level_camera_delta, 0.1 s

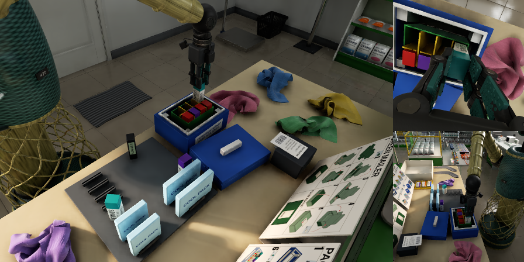R 43 551 847, 1 100 0, 68 0 73, 27. Base. Camera 756, 4 69 72, 100 -6 0

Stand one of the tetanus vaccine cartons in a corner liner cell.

R499533500500500500494 B500500500
